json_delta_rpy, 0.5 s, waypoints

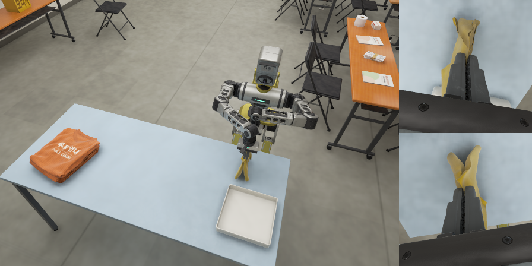R 525 2 218, 1 0 -100, 2 -100 0, 2. L 384 1 217, 1 -1 -100, -2 100 -1, 3. Base. Camera 1537 54 1430, -66 -22 -72, -32 95 1

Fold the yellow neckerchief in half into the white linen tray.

{"right": {"position": {"x": -0.8, "y": -1.4, "z": 1.5}, "rotation": {"roll": 0.3, "pitch": -0.1, "yaw": -2.0}, "grip": 0.00}, "left": {"position": {"x": 1.1, "y": 2.8, "z": 1.0}, "rotation": {"roll": 0.3, "pitch": -0.1, "yaw": -1.7}, "grip": 0.01}, "base": {"forward": 0.3, "left": 0.1, "turn_left": 0.0}}
